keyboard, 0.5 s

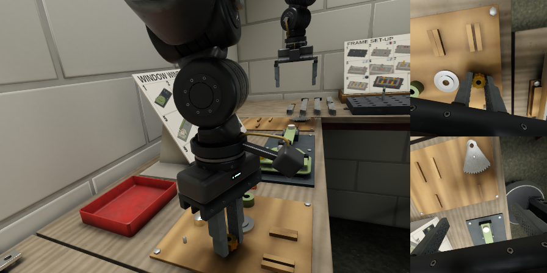R 317 92 850, 0 100 0, 91 0 -42, 110. L 8 236 268, 1 100 0, -71 0 -70, 22. Base. Camera 1126, -3 29 96, 99 11 0

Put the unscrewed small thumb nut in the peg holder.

L> a1 f9 x22
